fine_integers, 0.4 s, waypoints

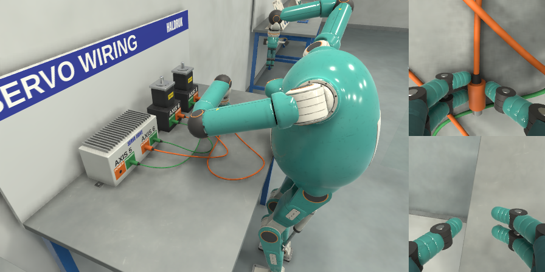R 269 -470 194, 0 0 -100, -23 97 0, 32, tips 0 -25 146, 12 24 147, -12 24 146. L 368 -11 17, 0 -6 -100, 99 10 0, 14, tips 0 16 145, 12 -14 146, -12 -15 147. Base. Camera 20 980 699, 33 -75 -57, -92 -40 0
26908,-46978,19357,3559,-31198,-63,3167,0,-2488,14583,1152,2384,14699,-1151,2393,14647,36807,-1136,1719,20738,23022,-676,1422,0,1649,14540,1152,-1446,14623,-1152,-1518,14677,0,0,0

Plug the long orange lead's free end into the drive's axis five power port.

26930,-46951,19343,3556,-31122,-20,3162,0,-2508,14541,1151,2302,14664,-1151,2447,14675,36847,-1129,1657,20729,23008,-667,0,0,24,13867,1151,-398,14182,-1151,-127,14174,-3,32,-1
